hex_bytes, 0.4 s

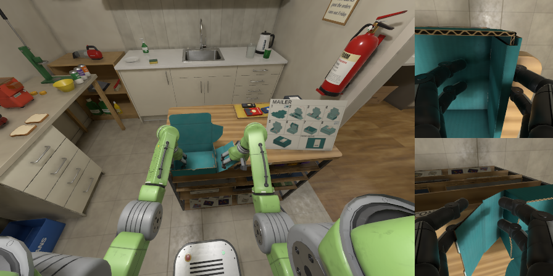R 115 616 373, -25 97 7, -97 -24 -8, 41, tips 18 -29 147, 18 29 147, -18 28 147, -18 -30 146. L -174 674 407, -3 100 4, -100 -3 -8, 49, tips 18 33 146, 18 -32 147, -18 -33 147, -18 33 147. Base. Head -6 48. Camera 1553, 0 74 67, 100 0 0

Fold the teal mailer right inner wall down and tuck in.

7E2A4A72AA6965F795AC180080080080080080080080080080080F807801804800800800800798800800800800800800800800800800800800800800800800800
